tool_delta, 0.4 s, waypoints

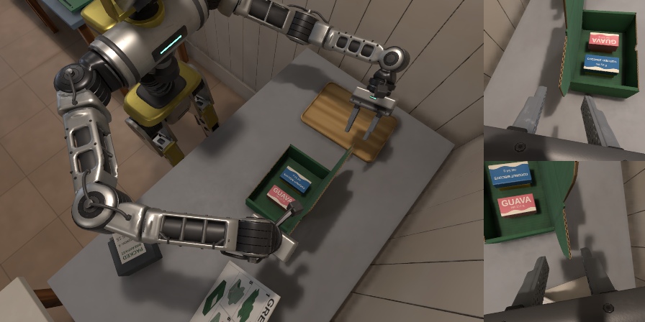R 95 684 78, 36 93 11, 76 -23 -61, 42. L 339 698 380, -27 74 -62, -76 23 61, 46. Base. Camera 926, 0 92 38, 100 0 0

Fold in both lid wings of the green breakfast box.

R500500507500500500500 L497498511500499500500 B500500500
